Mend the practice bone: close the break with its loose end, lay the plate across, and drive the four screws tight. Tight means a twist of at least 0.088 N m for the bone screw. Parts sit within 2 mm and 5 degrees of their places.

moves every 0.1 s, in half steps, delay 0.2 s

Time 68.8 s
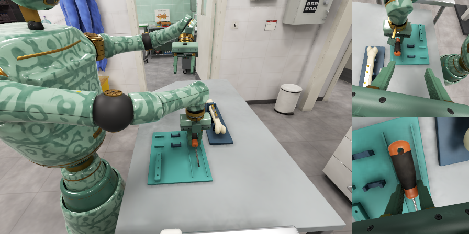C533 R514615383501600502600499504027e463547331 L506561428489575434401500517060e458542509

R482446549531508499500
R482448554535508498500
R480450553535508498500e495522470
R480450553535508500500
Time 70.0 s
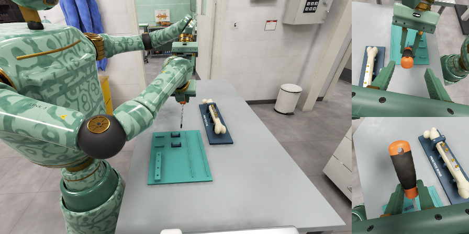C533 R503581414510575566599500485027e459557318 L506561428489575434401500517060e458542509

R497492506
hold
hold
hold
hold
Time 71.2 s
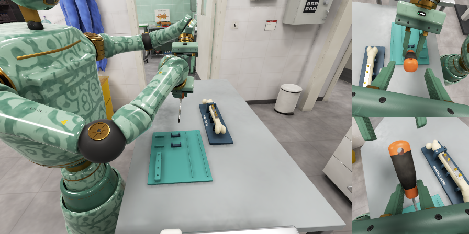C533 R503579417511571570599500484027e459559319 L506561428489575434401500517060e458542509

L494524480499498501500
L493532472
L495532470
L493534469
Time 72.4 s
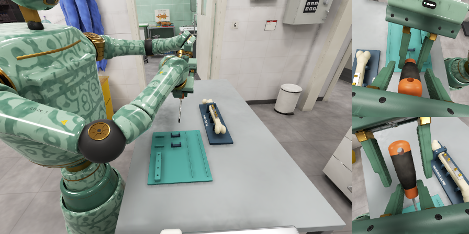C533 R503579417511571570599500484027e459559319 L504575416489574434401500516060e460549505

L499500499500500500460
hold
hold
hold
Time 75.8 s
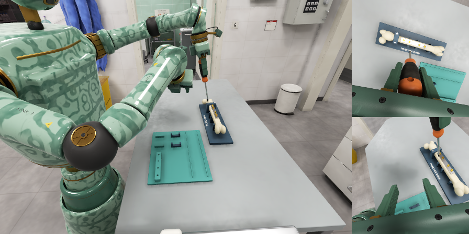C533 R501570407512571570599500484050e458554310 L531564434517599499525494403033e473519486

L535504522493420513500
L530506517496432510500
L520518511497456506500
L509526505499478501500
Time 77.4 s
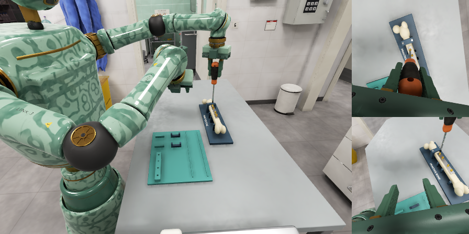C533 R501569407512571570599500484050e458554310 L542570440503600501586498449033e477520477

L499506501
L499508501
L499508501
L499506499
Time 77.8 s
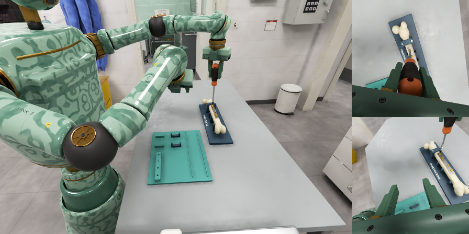C533 R501569407512571570599500484050e458554310 L543572440503600501586498449033e477521477

L499498499
hold
L499496501
hold
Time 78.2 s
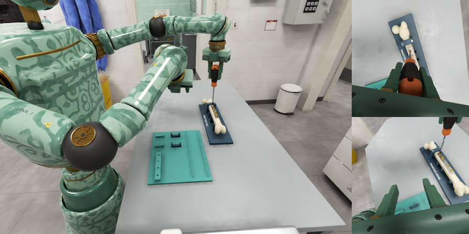C533 R501569407512571570599500484050e458554310 L542573440503600501586498449033e477521477

hold
hold
L501500499501548501500
L501504499503598500500
L501504499503620500500
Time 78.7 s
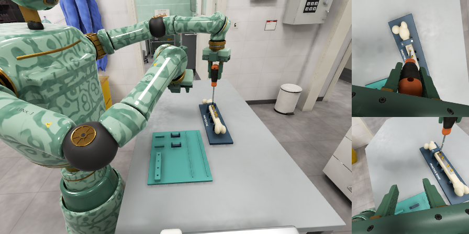C533 R501569407512571570599500484050e458554310 L542573440503600501584498446033e478522477

L500500500503622500500
L500500500503620500500
L500500500503620500500
L500500500503620500500
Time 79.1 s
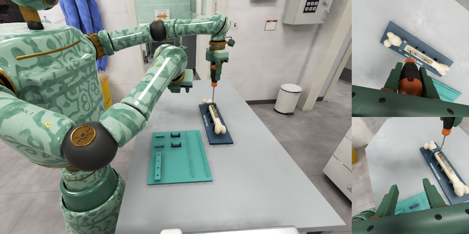C533 R501569407512571570599500484050e458554310 L543573440503600500513500401033e478527477

L500500500504622498500
L499500501504622498500
L499500501504620498500
L499500501504620498500
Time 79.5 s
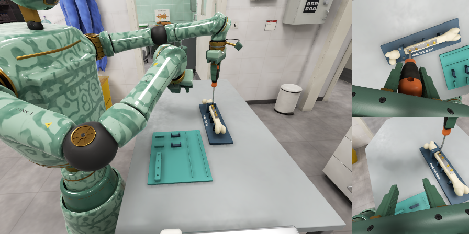C533 R501569407512570570599500484050e458554310 L543573439502600499430501428033e479532476

L500498503504620498500
L500498503504620498500
L499498501504620496500
L499498501504620496500
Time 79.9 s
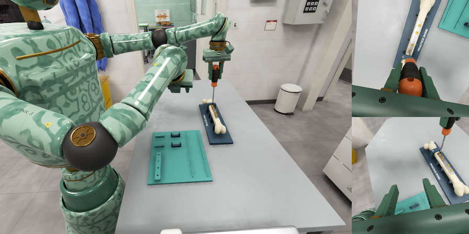C533 R501569407512570570599500484050e458554310 L542573439501600499400501509033e480536475

L500498503504620498500
L501500501504622498500
L500500503504622498500
L500500503504620498500e498514496
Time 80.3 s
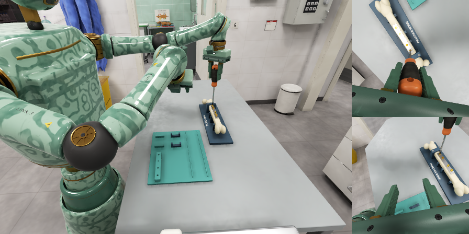C533 R501569407512571570599500484050e458554310 L542573439501600499445501583033e480540473

L500500503504620498500e499508499
L500500503504622498500e499502501
L500500503506610497500
L502494504504564498500
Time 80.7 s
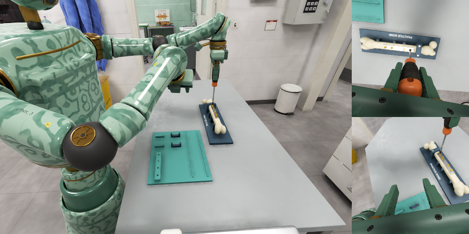C533 R501569407512570570599500484050e458554310 L542573440501600499531501595033e480542472

L501486501504508498500
L499488499501448499500
L497494497496404499500
L496498499494384500500
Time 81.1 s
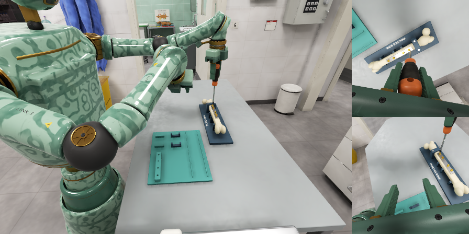C533 R501570407511571570599500484050e458554310 L542572440502600501558498581033e480541472

L499498499497382500500
L499498499497382500500
L497498497496380499500
L499498499497380500500
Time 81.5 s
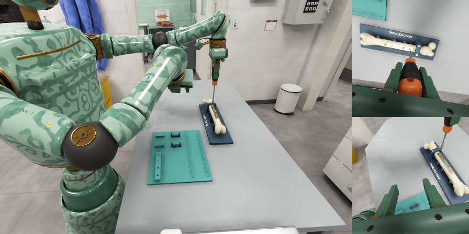C533 R501569407512571570599500484050e458554310 L542572440502600500479500598033e480536474

L500498500497380500500
L500498497497382500500
L500498497497382500500
L499498499497382500500
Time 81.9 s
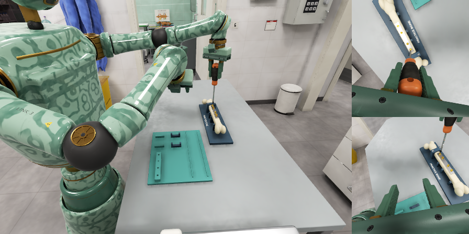C533 R501569407512571570599500484050e458554310 L542572440502600500411502545033e479532476

L500498500497380500500
L500498500497380500500
L500498500497380500500
L499498501497382500500
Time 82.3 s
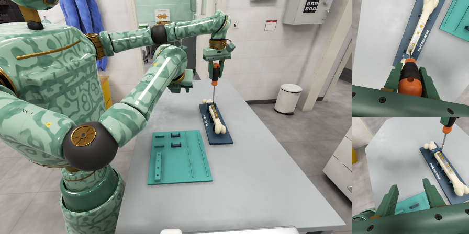C533 R501569407512571570599500484050e458554310 L543572439503600500409502460033e479527476

L499498501497382500500
L499498501497380500500
L499498501497382500500
L497498500497380500500
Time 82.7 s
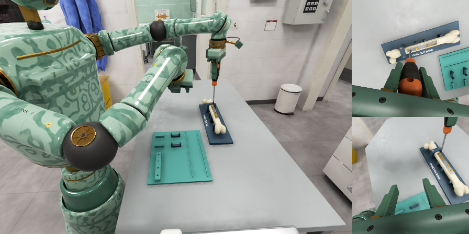C533 R501569407512571570599500484050e458554310 L543572440503600500473501404033e478523476

L497498500497380500500
L497500500497380500500
L496502502499388501500
L497506500500432500500
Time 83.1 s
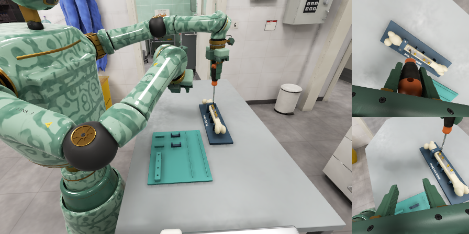C533 R501569407512571570599500484050e458554310 L543572440503600500558498418033e477519476

L500510500500486500500
L500508500500546500500
L501504501501584499500
L501504501501566499500
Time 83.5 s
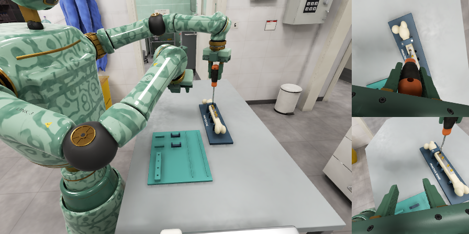C533 R501569407512570570599500484050e458554310 L543573440502600500582498443033e477519476

L501502501501528499500
hold
hold
L500502500501550499500e500504503
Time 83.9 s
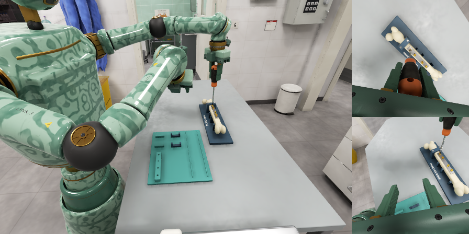C533 R501569407512570570599500484050e458554310 L543573440502600500556499417033e478521476

L499502499501600499500
L499502499504620498500
L499502499503622500500
L499502501503622500500
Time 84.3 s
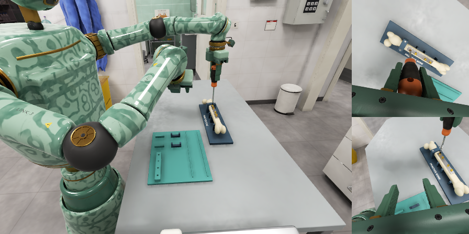C533 R501569407512571570599500484050e458554310 L542573440503600500513500401033e478524477

L499502501503622500500
L500502503503622500500
L501502501503622500500
L501502501503624500500e501516499
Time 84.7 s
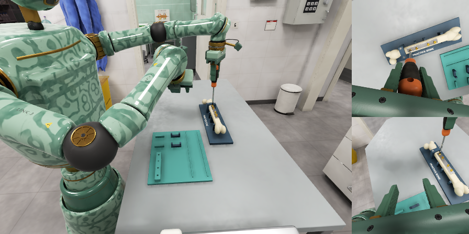C533 R501569407512570570599500484050e458554310 L542573439503600500431502427033e479529477

L499502501504624498500
L499500501504622498500
L500500503504622498500
L501500501504622498500
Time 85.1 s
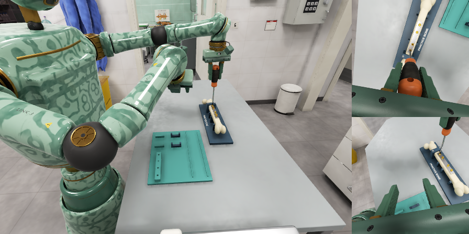C533 R501569407512570570599500484050e458554310 L542574439502600500400502509033e479532476

L501500501504622498500
L501500501504620498500
L500500503503620497500
L502500504503620497500
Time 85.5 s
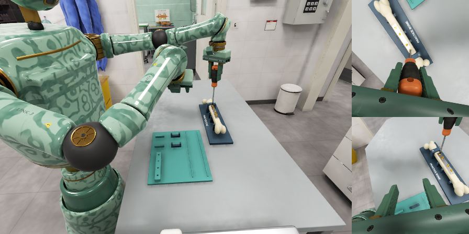C533 R501569407512571570599500484050e458554310 L542574439501600500445501584033e480537475

L502500504504620498500
L501500501506620497500
L501498501506612497500
L503490503503566497500
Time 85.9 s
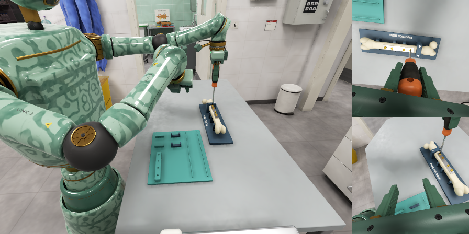C533 R501569407512570570599500484050e458554310 L542574439501600500531500595033e480541473

L502484504501508496500
L500486503501446496500
L499494499497404497500
L499498499496386499500
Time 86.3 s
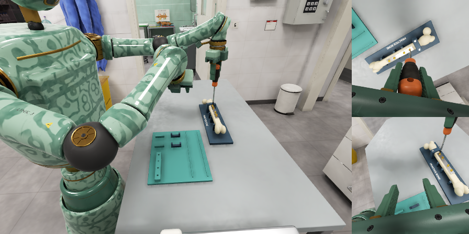C533 R501569407512571570599500484050e458554310 L542572440503600501559498581033e480541473

L499498499496382499500
L499498499494380500500
L497498500496380499500
L497498500497380500500
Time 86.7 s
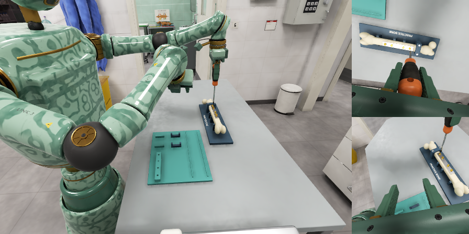C533 R501569407512571570599500484050e458554310 L542572440503600501479500598033e480536475

L499498499497380500500
L499498499497380500500
L499498499496382499500
L497498500496382499500
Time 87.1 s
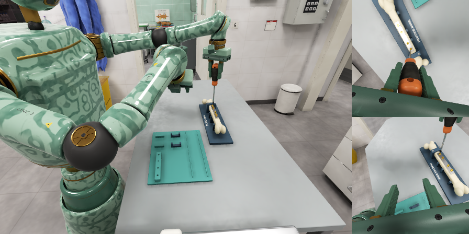C533 R501569407512571570599500484050e458554310 L542572440503600501411502545033e479532476

L497498500497382500500
L499498501497380500500
L500498500497380500500
L497498500496380499500
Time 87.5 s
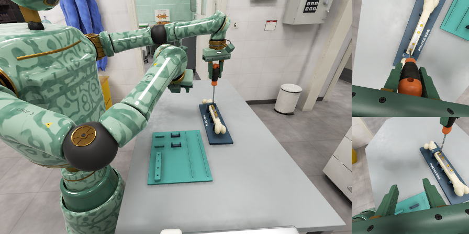C533 R501569407512571570599500484050e458554310 L542572440503600501408503460033e478527477

L497498500497382500500
L497498500497380500500
L499498499497380500500
L499498499497380500500
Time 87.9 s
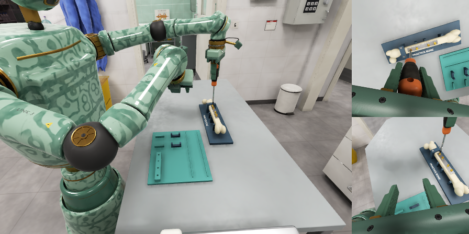C533 R501569407512571570599500484050e458554310 L542572440503600501473501404033e478523477

L499498501497382500500e497474494
L497500500499382499500
L497502500499390499500
L497508500499432499500
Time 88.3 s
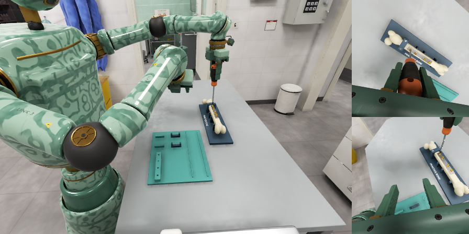C533 R501569407512571570599500484050e458554310 L542572440502600501558499418033e477518476

L500510500499486499500
L499508501500546500500
L500504500501584501500
L500504500501566501500
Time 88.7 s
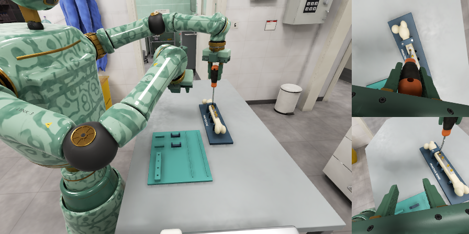C533 R501569407512570570599500484050e458554310 L542573440503600501582498443033e477518476

L500502500500526500500
hold
hold
L499502499501552499500
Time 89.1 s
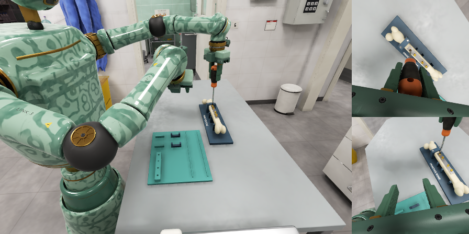C533 R501569407512570570599500484050e458554310 L542574440503600500556499417033e477520476

L499502499503602500500
L500502500503622500500e503518503
L500502500501622501500
L500502500503622500500
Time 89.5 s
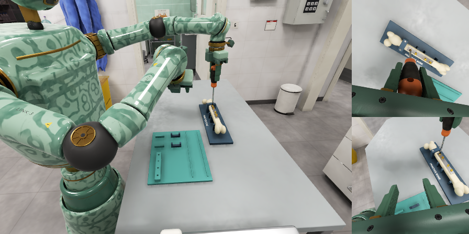C533 R501569407512571570599500484050e458554310 L542574439503600501513500401033e478523477

L500502500503622500500
L500502503503622500500
L500500503503624500500
L501500501503624500500
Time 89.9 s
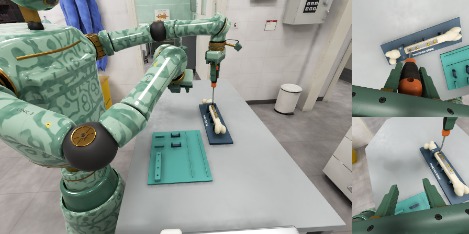C533 R501569407512570570599500484050e458554310 L542574439502600500431502427033e478527477

L501500501504622498500
L499500501504620498500
L500500503503622497500e500516503
L501500501504622498500
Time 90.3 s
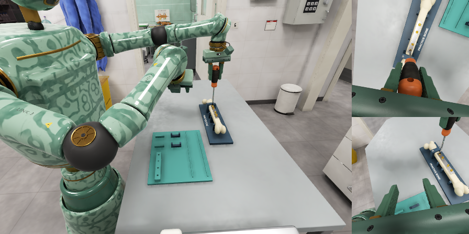C533 R501569407512570570599500484050e458554310 L542574439502600500400502509033e479532476

L501500501504620498500
L501500501504622498500
L501500501504620498500
L500498503503620497500
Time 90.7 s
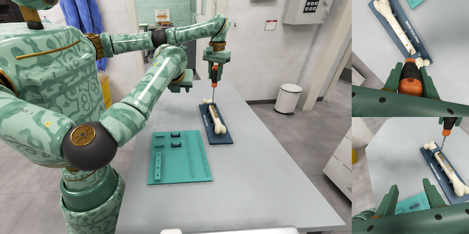C533 R501569407512570570599500484050e458554310 L542574439501600500445501584033e479536475

L500498503503620497500
L501498501504622498500
L501498501506612497500
L501490501504564496500
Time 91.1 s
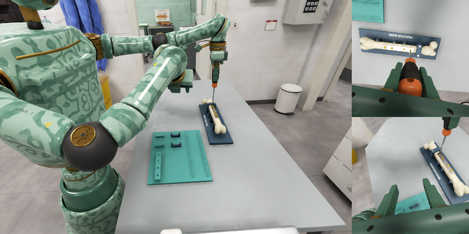C533 R501569407512571570599500484050e458554310 L542574439501600499531500595033e480540473

L500484503501508496500
L501486501500448497500
L499494499497404500500
L499498499496384499500
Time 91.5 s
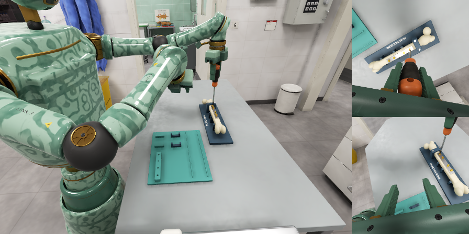C533 R501569407512571570599500484050e458554310 L542572440503600500559498581033e480540473

L497498500496380499500
L497498500496380499500
L499498499497380500500
L499498499497382500500
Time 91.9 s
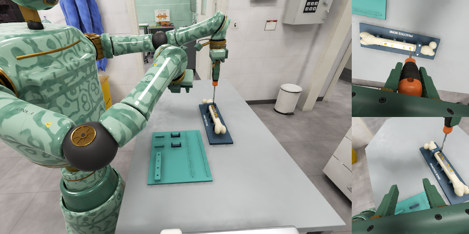C533 R501569407512571570599500484050e458554310 L542572440503600500479500598033e479535475

L499498499496382499500
L497500500496380499500
L497498500497382500500
L499498499497380500500
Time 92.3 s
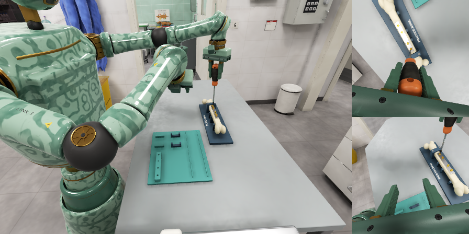C533 R501569407512570570599500484050e458554310 L542572440503600500411503546033e479531477

L499498499497380500500
L497498500496380499500
L497498500496380499500
L497498500497380500500
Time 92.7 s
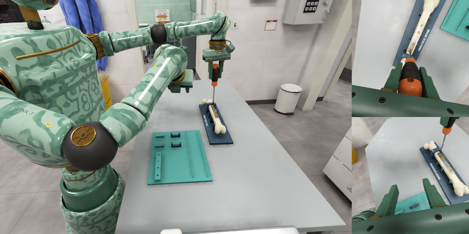C533 R501569407512570570599500484050e458554310 L542572440503600501408503460033e478527477

L500498500497382500500
L499498499497382500500e498476496
L497498500497382500500
L497498500497380500500
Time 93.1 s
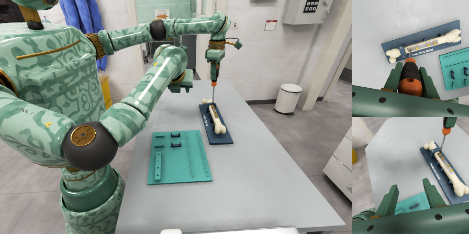C533 R501569407512570570599500484050e458554310 L542572440503600501473501404033e478522476

L499498499497380500500
L499500499497380500500
L497502500499388499500e496474496
L499506501499432499500
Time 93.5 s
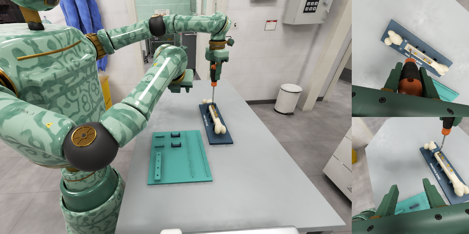C533 R501569407512571570599500484050e458554310 L542572440502600501557499418033e477518475

L499508501499486499500
L499508501500546500500
L500504500503584500500
L500502500503564500500
